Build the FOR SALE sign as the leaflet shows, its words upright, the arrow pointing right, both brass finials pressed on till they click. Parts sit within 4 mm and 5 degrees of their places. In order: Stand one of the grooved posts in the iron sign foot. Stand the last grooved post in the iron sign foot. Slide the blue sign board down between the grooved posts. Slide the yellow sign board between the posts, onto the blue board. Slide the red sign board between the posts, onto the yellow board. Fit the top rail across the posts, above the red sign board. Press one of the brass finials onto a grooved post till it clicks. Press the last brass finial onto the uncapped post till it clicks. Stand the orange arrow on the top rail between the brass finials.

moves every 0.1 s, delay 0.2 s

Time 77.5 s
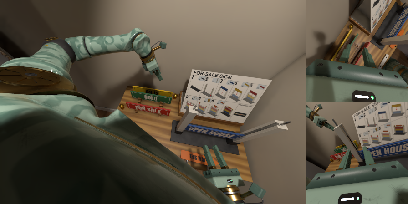C558 R555611266493518598597524502035e529593147 L507604358546589501516493402037e414553335 E538558

L498551517503512501500
L498550517503512501500
L498548516502512502500
L498543515502511502500
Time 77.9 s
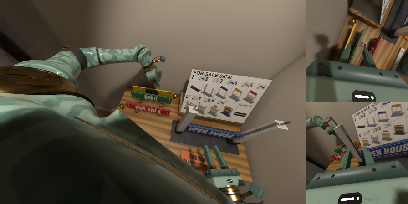C558 R555611266493518598597524502035e529593147 L506626366543590496498497400037e420561335 E538558

L499534512502508501500
L499523508502505500500
L500511504501503500500
hold
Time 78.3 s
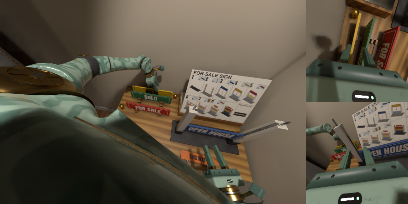C558 R555611266493518598597524502035e529593147 L505643371541591492484499401037e429569335 E538558

hold
hold
hold
hold
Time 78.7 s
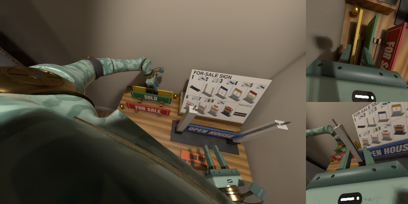C558 R555611266493518598597524502035e529593147 L505647373540591492481500402037e431570334 E538558

hold
L500499500
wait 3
L504508501
L508517501501499500500
L510521501
L509521501501499500500
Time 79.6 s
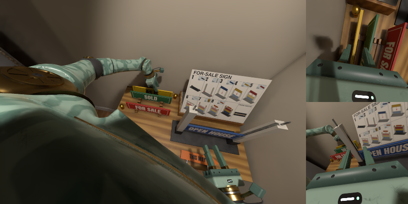C558 R555611266493518598597524502035e529593147 L505647373540591492481500402037e432571334 E538558

L506518500
L503516500500499500500
L501514500
L500512500
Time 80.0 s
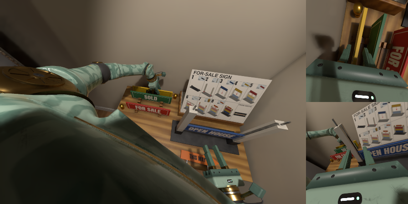C558 R555611266493518598597524502035e529593147 L509657374540591493482501402037e439575333 E538558

L501507500
L500502500
L500500500
L499500500500500500463
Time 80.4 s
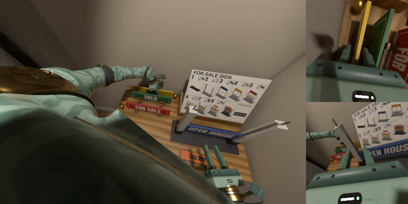C558 R555611266493518598597524502035e529593147 L509662374540591493483501402037e442578332 E538558

hold
hold
hold
hold
